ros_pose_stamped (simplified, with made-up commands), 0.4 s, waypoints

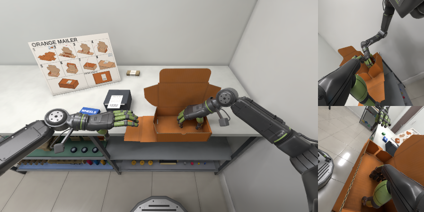R 452 -146 817, 0 1 -100, 16 99 1, 60, tips 16 9 124, 21 84 125, 4 84 125, -13 85 122, -27 87 110. L 377 148 878, 8 -54 -84, -10 83 -55, 96, tips 15 36 107, 21 -129 107, 4 -130 108, -13 -131 104, -31 -125 83. Base. Head 0 47. Camera 99 1 1338, 68 0 -73, 0 -100 0
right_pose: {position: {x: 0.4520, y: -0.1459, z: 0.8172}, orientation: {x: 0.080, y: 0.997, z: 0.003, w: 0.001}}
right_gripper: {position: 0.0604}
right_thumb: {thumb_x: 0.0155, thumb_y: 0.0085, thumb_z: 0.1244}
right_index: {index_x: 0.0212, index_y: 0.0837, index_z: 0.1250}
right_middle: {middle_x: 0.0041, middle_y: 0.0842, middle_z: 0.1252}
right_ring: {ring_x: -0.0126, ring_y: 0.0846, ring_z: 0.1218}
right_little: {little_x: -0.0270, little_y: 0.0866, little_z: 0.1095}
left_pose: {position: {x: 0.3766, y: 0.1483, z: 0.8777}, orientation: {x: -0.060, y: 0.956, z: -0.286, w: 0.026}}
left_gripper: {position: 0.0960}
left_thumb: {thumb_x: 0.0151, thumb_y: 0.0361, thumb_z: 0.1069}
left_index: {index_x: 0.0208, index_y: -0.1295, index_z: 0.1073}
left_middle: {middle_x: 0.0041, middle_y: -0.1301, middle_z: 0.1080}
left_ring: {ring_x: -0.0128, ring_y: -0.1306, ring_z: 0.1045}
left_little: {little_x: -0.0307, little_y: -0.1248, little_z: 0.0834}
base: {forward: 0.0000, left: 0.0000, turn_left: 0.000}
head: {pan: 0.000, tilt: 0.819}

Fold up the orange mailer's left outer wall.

right_pose: {position: {x: 0.4496, y: -0.1465, z: 0.8059}, orientation: {x: 0.077, y: 0.997, z: 0.005, w: -0.005}}
right_gripper: {position: 0.0455}
right_thumb: {thumb_x: 0.0125, thumb_y: 0.0165, thumb_z: 0.1244}
right_index: {index_x: 0.0210, index_y: 0.0841, index_z: 0.1251}
right_middle: {middle_x: 0.0047, middle_y: 0.0848, middle_z: 0.1261}
right_ring: {ring_x: -0.0125, ring_y: 0.0839, ring_z: 0.1218}
left_pose: {position: {x: 0.3338, y: 0.1487, z: 0.8025}, orientation: {x: -0.135, y: 0.929, z: -0.340, w: 0.062}}
left_thumb: {thumb_x: 0.0151, thumb_y: 0.0364, thumb_z: 0.1065}
left_index: {index_x: 0.0209, index_y: -0.1300, index_z: 0.1069}
left_middle: {middle_x: 0.0040, middle_y: -0.1299, middle_z: 0.1078}
left_ring: {ring_x: -0.0126, ring_y: -0.1310, ring_z: 0.1045}
left_little: {little_x: -0.0305, little_y: -0.1250, little_z: 0.0834}
base: {forward: 0.0000, left: 0.0000, turn_left: 0.001}
